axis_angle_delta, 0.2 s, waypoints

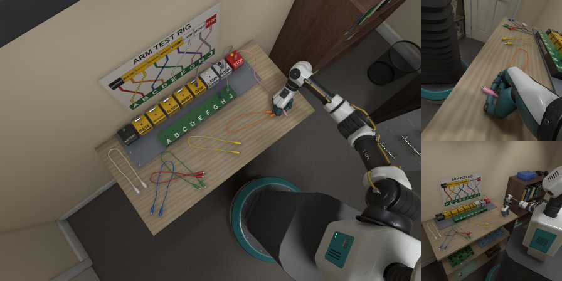R 335 -464 -5, -34 18 -92, 45 89 0, 4, tips 19 30 106, 19 56 107, 6 43 74, -10 40 66, -21 39 59. Base. Camera 486 21 1096, 8 -17 -98, -88 -48 1

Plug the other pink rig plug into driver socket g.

position: -0.3 0.0 -0.5; rotation: 0.07 0.31 -0.95 0.6; gripper: 0.0; thumb: -0.1 0.5 -0.2; index: 0.0 -0.3 -0.2; middle: 0.0 0.0 -0.1; ring: 0.0 0.0 -0.1; little: 0.0 0.0 -0.1
base: 0.0 0.0 0.0
